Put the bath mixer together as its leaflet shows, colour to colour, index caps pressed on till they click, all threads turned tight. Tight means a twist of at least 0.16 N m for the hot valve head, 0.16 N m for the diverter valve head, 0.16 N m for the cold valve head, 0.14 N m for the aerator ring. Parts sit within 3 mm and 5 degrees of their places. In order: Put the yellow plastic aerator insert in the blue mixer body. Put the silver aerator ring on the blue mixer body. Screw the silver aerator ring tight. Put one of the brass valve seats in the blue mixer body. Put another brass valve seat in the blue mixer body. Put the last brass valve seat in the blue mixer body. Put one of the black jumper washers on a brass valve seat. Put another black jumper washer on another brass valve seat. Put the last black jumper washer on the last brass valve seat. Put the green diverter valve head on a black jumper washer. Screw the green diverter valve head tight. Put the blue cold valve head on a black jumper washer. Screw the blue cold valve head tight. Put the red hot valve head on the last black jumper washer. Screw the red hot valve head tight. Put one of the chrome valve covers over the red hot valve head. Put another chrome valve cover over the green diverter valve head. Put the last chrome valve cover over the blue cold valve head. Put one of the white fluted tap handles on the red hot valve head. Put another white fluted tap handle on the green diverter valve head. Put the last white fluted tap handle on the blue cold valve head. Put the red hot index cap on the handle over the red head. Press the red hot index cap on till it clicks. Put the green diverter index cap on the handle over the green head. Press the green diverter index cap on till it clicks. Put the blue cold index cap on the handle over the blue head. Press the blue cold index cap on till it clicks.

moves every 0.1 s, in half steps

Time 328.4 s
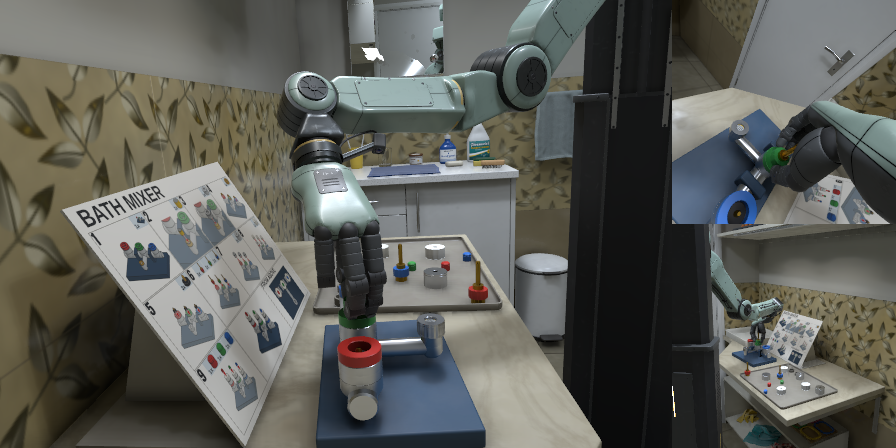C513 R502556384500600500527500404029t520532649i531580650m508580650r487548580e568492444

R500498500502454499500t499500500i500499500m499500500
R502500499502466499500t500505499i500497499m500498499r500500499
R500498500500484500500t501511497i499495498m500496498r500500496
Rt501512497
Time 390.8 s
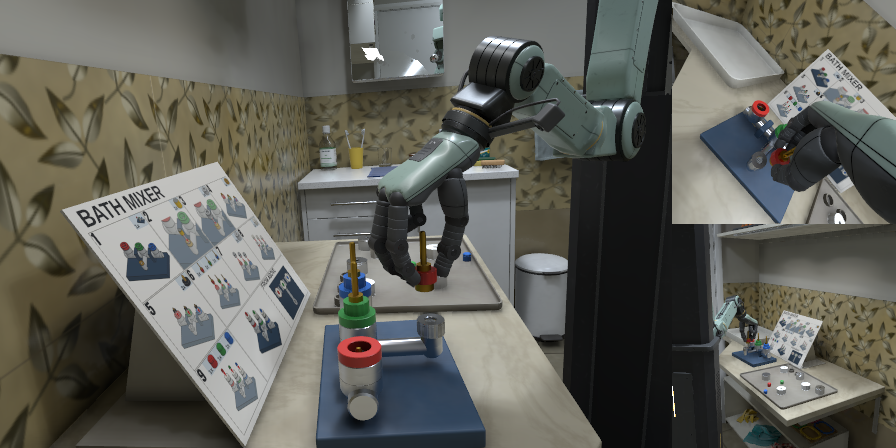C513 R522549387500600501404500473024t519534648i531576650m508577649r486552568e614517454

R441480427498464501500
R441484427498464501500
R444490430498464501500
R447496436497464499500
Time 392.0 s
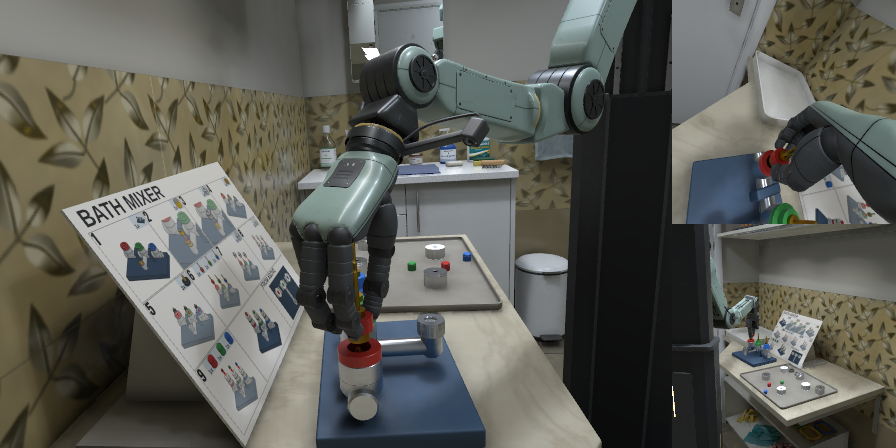C513 R502552363499600500435500424024t520534648i531577650m508577649r486552568e588504438

hold
hold
R502504499
R502510499
R502512499
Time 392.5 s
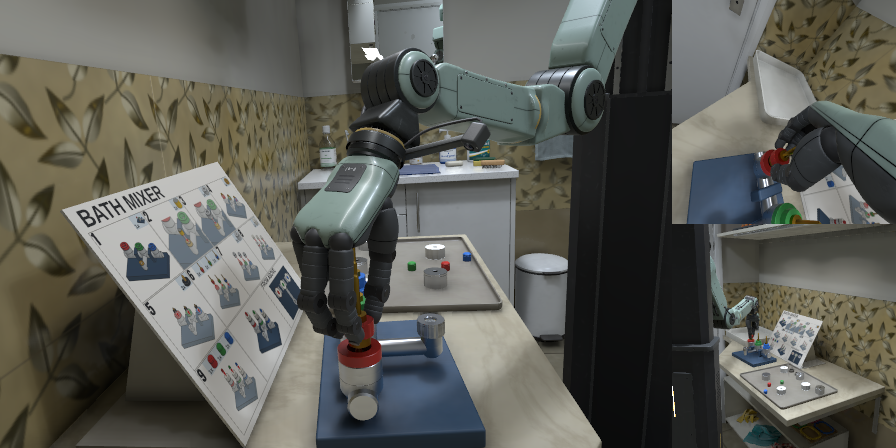C513 R502553362500600500435500424024t520534648i531577650m508577649r486552568e588504438

R500510500
R500506500
hold
hold
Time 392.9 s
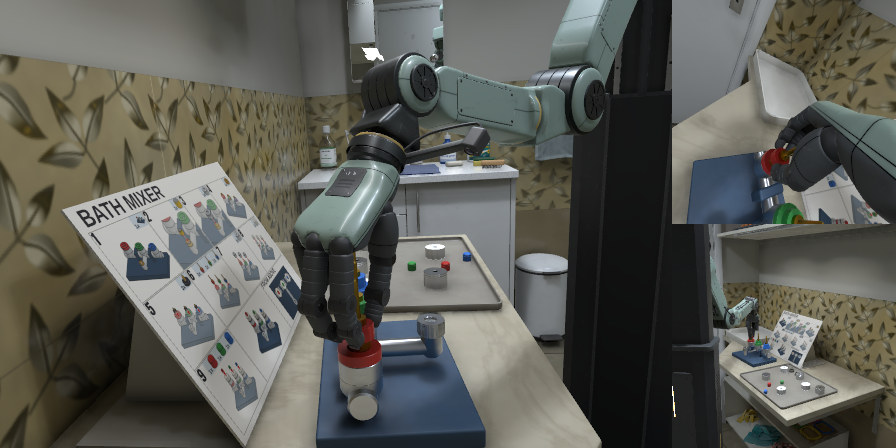C513 R502554362499600500435500424024t520534648i531577650m508577649r486552568e588504438

R500504500500524500500t502513497i498492498m500494498
R500504500500550500500
R502504499500558500500
R502502499500560500500
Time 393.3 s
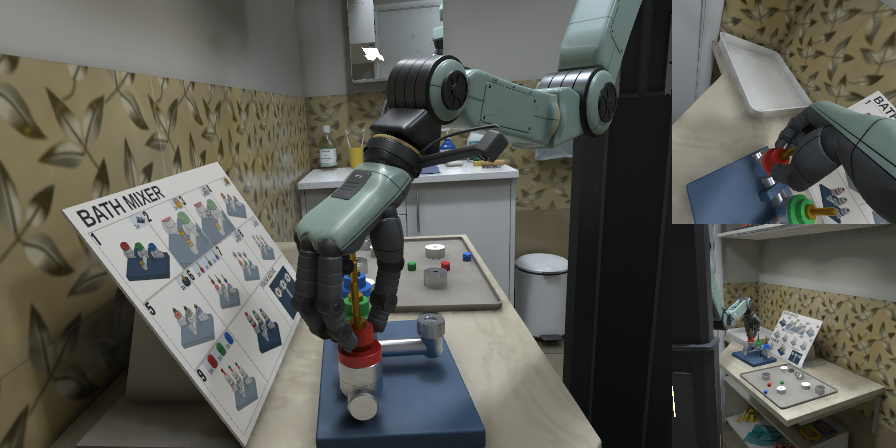C513 R502555362500600500413500451024t520534648i531577650m508577649r486552568e592505437

R502500499500560500500
R502500499501560502500
R502500499503562501500
R502500499502564499500
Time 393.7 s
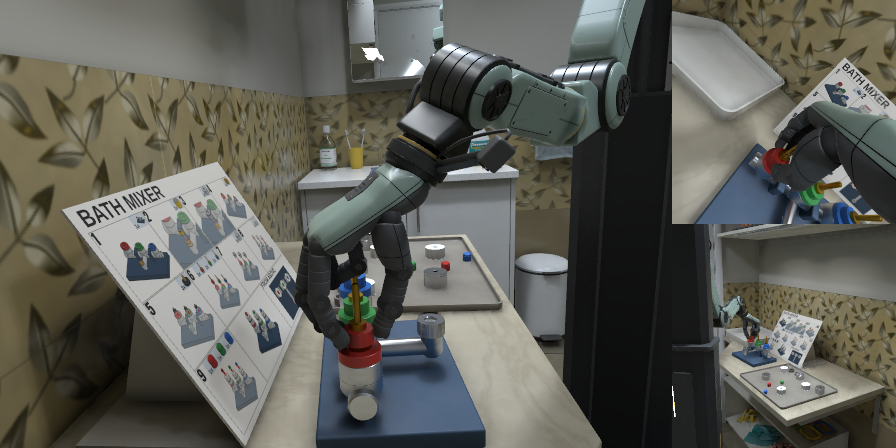C513 R502555362500600500400500490023t520534648i531577650m508577650r486552568e593503430

R500500500502566499500
R500500500502568499500
R502500499502568499500
R502500499502556499500
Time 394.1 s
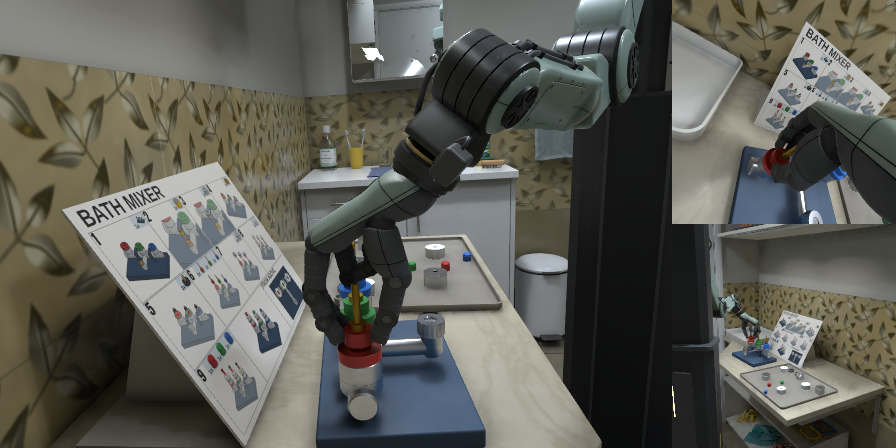C513 R502555362500600500411500546023t520534648i531577650m508577649r486552568e588494419

R500500500502544499500
R500500500500538500500
R500500500500536500500
R500500500502532499500t501508498i499495499m500496499
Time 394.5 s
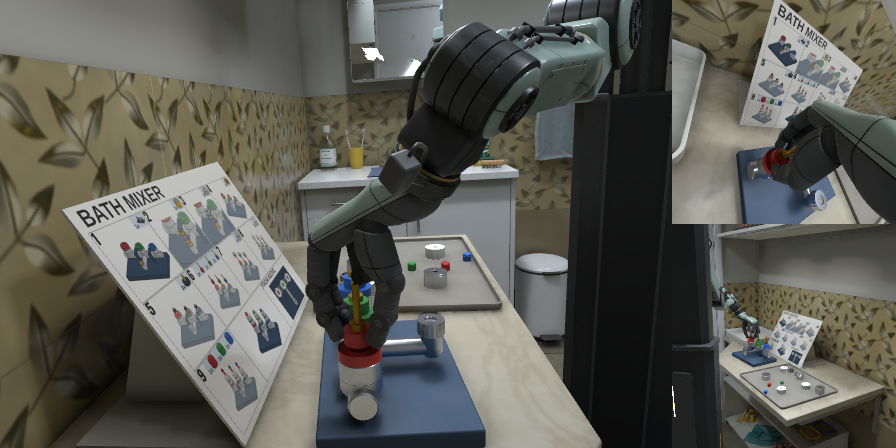C513 R502555362500600500428500569023t519534648i531577650m508577649r486552568e582482410

R502500499502520499500t500502500i500499500m500499500
R502500499500504500500t500499500i500501500m500501500
R500500500499484498500
R500500500499470498500t500499500i500501500m500501500
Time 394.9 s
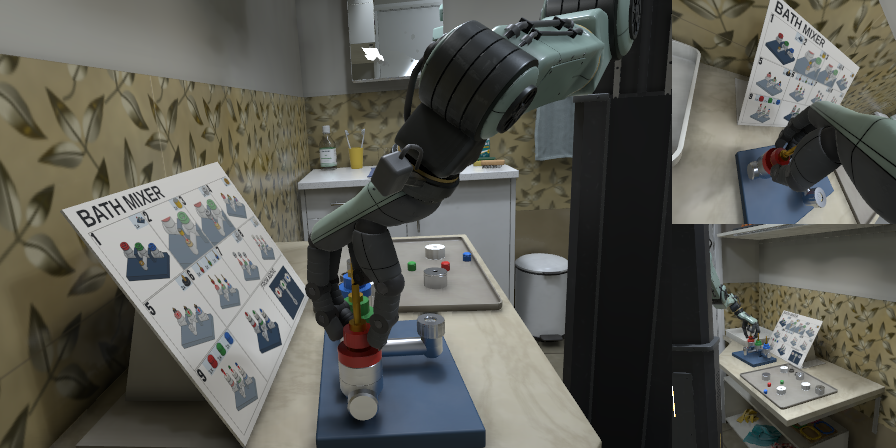C513 R502555362501600500426500567027t519532648i531579650m508579650r486552568e581479408

R500500500500466500500t500499500
R500500500501466502500t500496500i500503500m500504500
R500500500498464501500i500504500
R501500502498458501500t500498500m500503500r500499502
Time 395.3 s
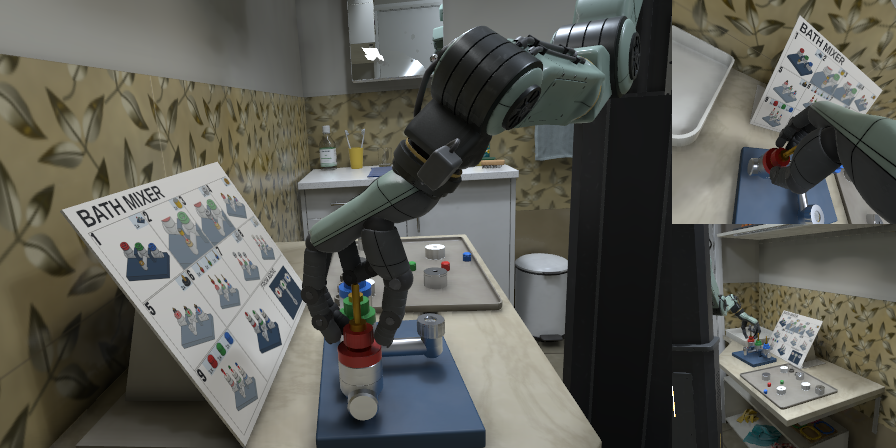C513 R502555362500600500410500544034t519529648i531582650m508582650r486552568e587491416

R501500502500446500500i500502500r500498506
R500502500500436500500m500501500r500499506
R500500500498434501500r500499507
R501500502498436501500r500499506
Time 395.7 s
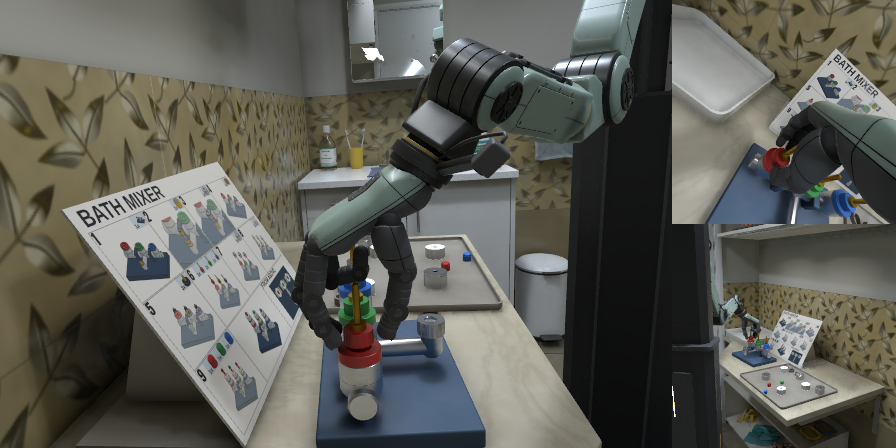C513 R502555362500600500400500498035t519529648i531583650m508583650r487550576e592501427

R500500500500436500500r500498505
R500500500500438500500
R498500501497440499500
R498502501497442499500
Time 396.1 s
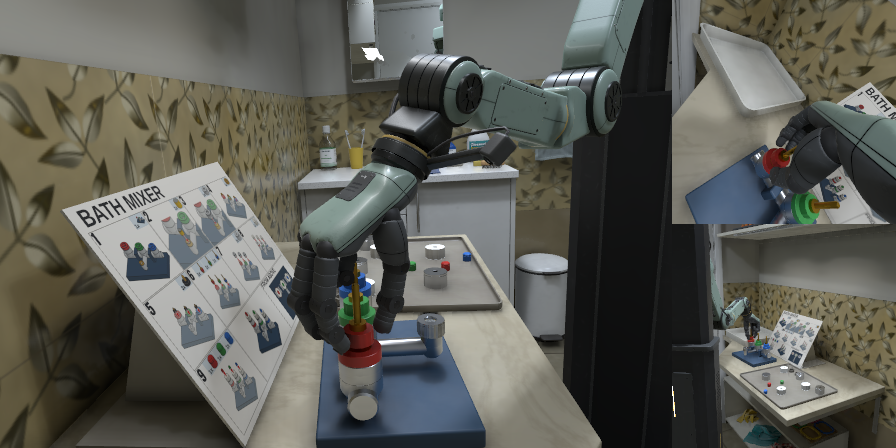C513 R502555362500600501412500452035t519529648i531583650m508584650r487548579e592505435

R501502502499442498500
R500500500499440498500
R498500501497442499500
R498500501499442498500
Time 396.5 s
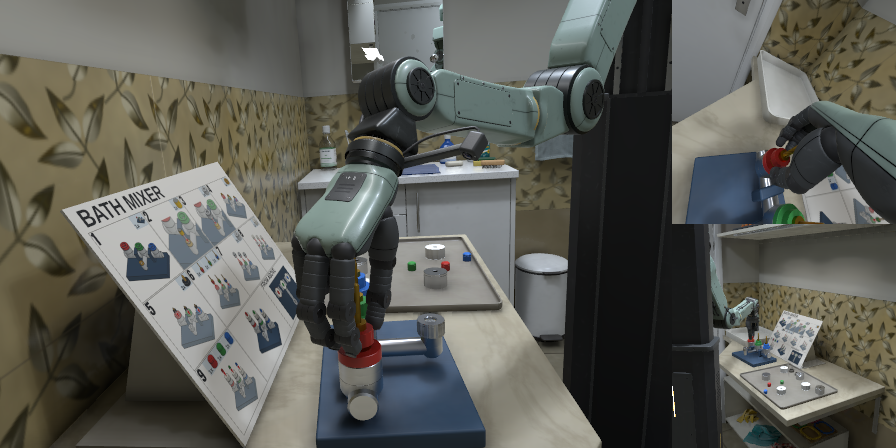C513 R502555363499600500442500419035t519529648i531583650m508584650r487548579e588504438

R500500500499440498500
R500500500499440498500
R498500501499438498500
R498498501499442498500t500502500i500495499m500497500
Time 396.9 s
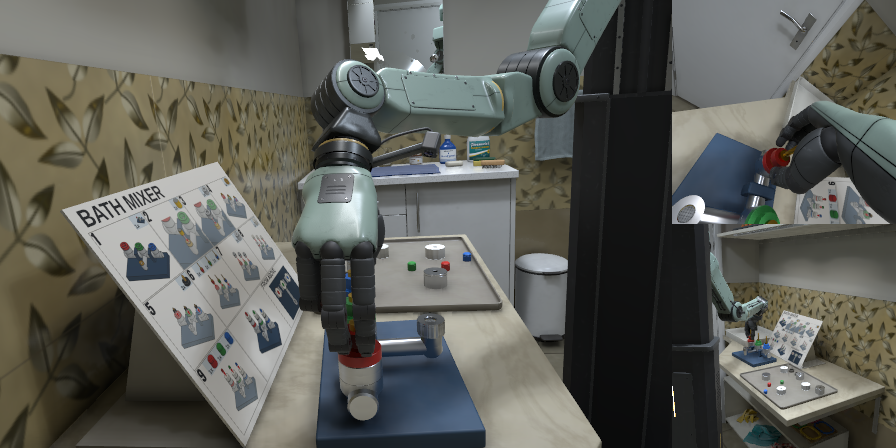C513 R502555362499600500485500401035t519529648i531583650m508583650r487548579e577497437

R500498500499452498500t500504500i500493499m500495500
R500500500500460500500m500495500
R500500500500464500500t500503500m500496500
R500500500502464499500t500503500i500501500
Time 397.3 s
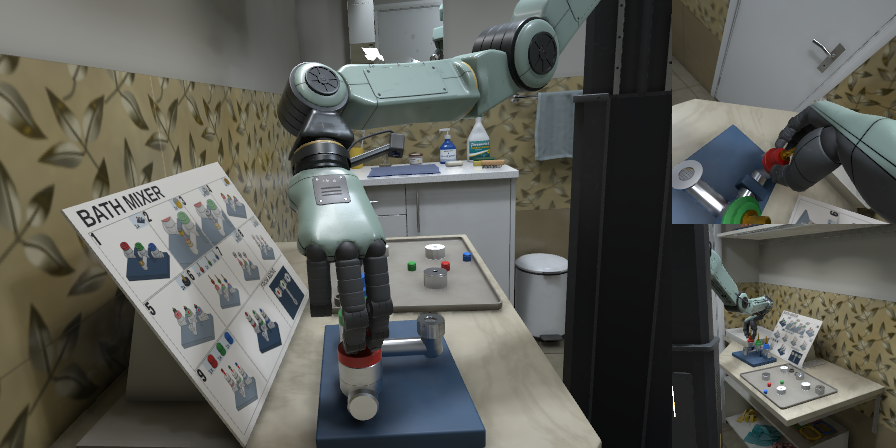C513 R502555362499600500513500401026t520532648i531577650m508578650r487548579e567487434

R500500500502466499500t500501500i499500500
R500498500499478498500t500506498i499496499m500497498r500500498
R500498500499492498500t501511497i499493498m500495497r500500496
Rt500509498i499495499m500496498
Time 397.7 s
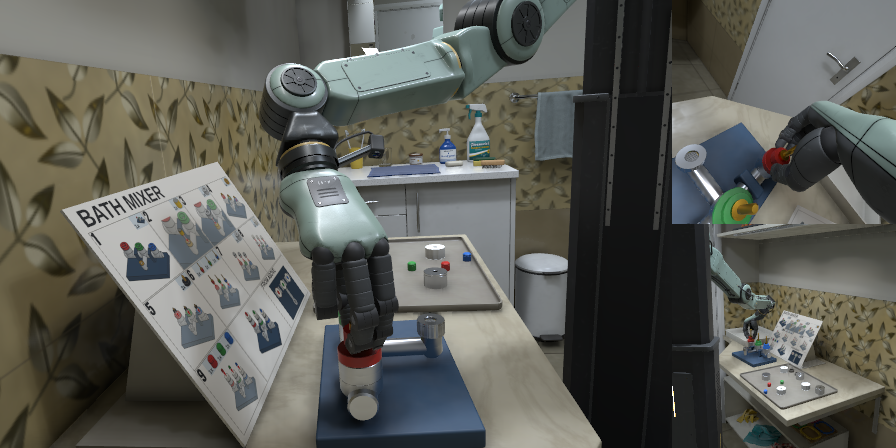C513 R502556362500600500530500405024t520534648i531577649m508577649r487548577e560477430

R502498499i499495499m500496499r500500496
R502498499500502500500t500509498r500500497
R500498500500514500500t500510498i500494499m500495499r500500497
R500500500500528500500t500511498r500501497
